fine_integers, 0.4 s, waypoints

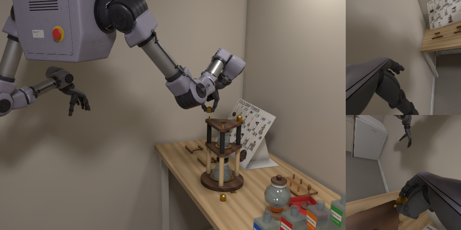R 491 -321 335, 0 0 -100, 4 100 0, 18, tips 14 31 124, 22 63 125, 5 64 125, -12 42 56, -28 40 51. L 334 306 291, 0 -1 -100, -100 0 0, 96, tips 15 12 123, 26 -105 124, 5 -106 125, -16 -106 122, -40 -102 103. Base. Camera -827 -835 706, 85 45 -27, 47 -88 -1
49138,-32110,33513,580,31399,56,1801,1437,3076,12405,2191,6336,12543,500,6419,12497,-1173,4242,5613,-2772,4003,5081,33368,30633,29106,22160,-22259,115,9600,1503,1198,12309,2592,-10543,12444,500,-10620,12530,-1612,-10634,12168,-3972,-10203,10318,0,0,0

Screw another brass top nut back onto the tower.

49266,-32284,32119,-1778,31405,-9,353,1652,4545,11878,2096,5477,12211,500,5642,12149,-1148,4151,5663,-2751,4010,5074,33273,30643,29026,22212,-22217,8,9600,1500,1195,12310,2592,-10540,12445,500,-10616,12531,-1612,-10633,12168,-3972,-10201,10319,0,8,2
